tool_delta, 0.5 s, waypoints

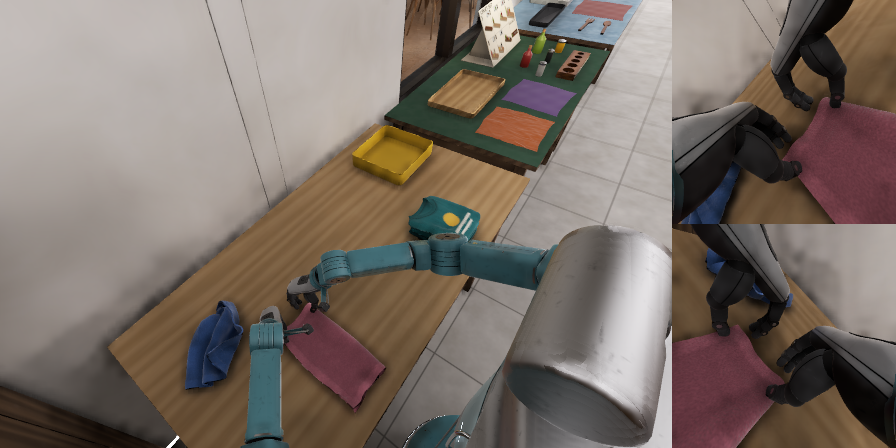R -152 883 470, 0 99 -11, -93 4 37, 32, tips 15 23 124, 21 71 126, 4 70 125. L -209 886 398, 11 99 2, 46 -3 -89, 33, tips 15 -23 124, 21 -71 126, 4 -71 125. Base. Camera 1719, -5 75 66, 100 7 0

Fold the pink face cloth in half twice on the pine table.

R497501518500500500499t500500500i500500500m500500500 L501497518500500500499t500500500i500501500m500500500 B500500500
